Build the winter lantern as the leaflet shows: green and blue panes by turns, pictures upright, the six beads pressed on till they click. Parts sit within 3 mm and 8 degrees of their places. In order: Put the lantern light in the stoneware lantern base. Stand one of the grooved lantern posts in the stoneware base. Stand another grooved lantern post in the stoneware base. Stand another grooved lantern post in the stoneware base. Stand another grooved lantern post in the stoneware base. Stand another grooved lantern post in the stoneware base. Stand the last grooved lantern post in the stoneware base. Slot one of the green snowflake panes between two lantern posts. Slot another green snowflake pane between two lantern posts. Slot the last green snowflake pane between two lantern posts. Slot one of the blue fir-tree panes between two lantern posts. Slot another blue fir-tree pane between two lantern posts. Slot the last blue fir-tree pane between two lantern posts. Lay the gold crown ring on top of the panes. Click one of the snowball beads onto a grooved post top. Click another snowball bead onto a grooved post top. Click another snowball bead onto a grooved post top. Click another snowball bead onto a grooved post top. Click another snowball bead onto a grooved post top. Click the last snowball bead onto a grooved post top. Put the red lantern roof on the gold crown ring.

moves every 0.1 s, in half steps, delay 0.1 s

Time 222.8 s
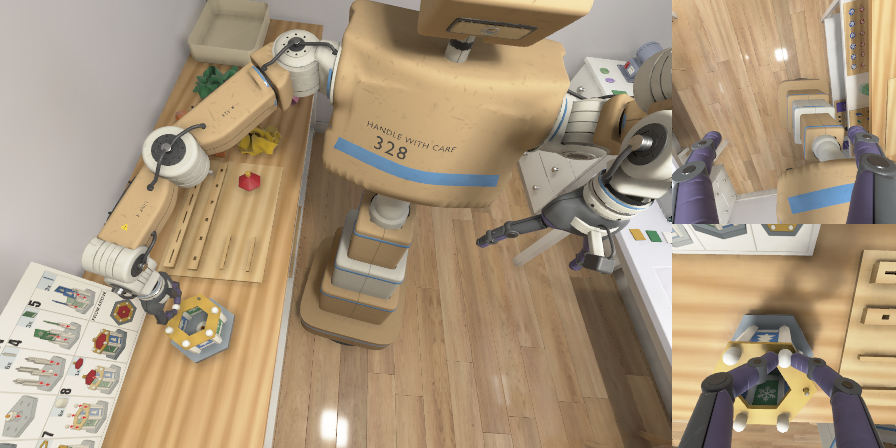C560 R414707304500600500507500600010t500487646i500513646e438614347 L586607302500600500403500524126t500575646i500426647e639539318

hold
R504498504t500516492i500480491
R504502504t500522489i500472486
R504504504t500522488i500471485
R504504504i500470484
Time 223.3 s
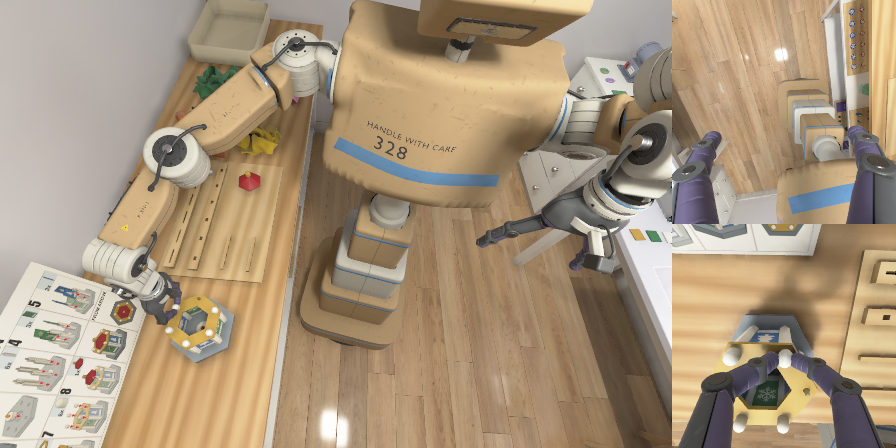C560 R414708304500600500507500600009t500488645i500513646e439614347 L586607302500600500403500524126t500575646i500426647e639539318

R504506507
R504508507
hold
hold
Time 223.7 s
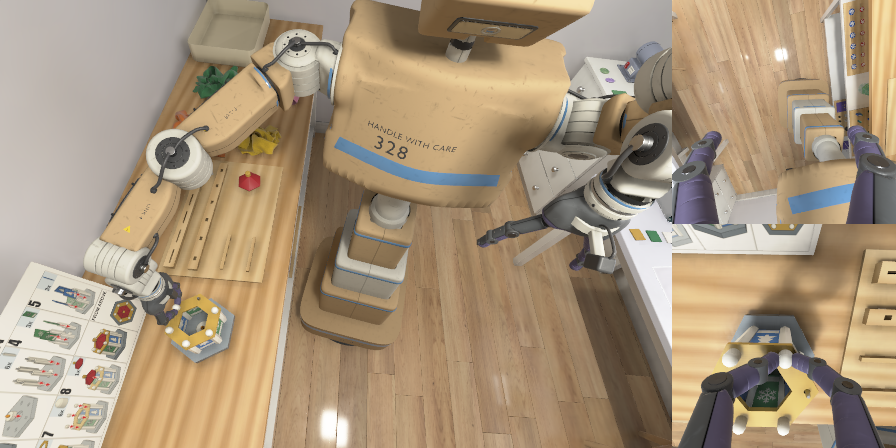C560 R414708304500600500507500600009t500488645i500513646e439615346 L586607302500600500403500524126t500575646i500426647e638539318

Rt500516492i500477489
R503504506t500506498i500492498
Rt500499500i500501500
Rt500497500i500503500
R506502506t500495500i500505500
